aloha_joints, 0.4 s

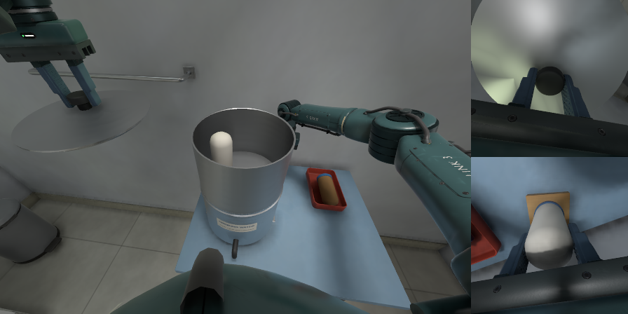R joints 84 25 -105 48 -82 73 -132, 609 -250 765, 0 1 -100, 42 91 1, 53. L joints 121 44 -96 85 -68 107 -137, 476 245 1101, 0 -1 -100, 0 100 -1, 35. Torso joints 317. Base. Camera 112 -10 1251, 73 -9 -68, -13 -99 0
[2.117, 0.759, -1.683, 1.479, -1.188, 1.859, -2.385, 0.32, 1.467, 0.443, -1.838, 0.846, -1.423, 1.274, -2.310, 0.48, 0.317, 0.000, 0.000, 0.000]

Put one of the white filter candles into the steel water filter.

[2.119, 0.760, -1.682, 1.479, -1.187, 1.861, -2.384, 0.00, 1.542, 0.489, -1.827, 0.936, -1.425, 1.330, -2.297, 0.39, 0.318, 0.000, 0.000, 0.000]
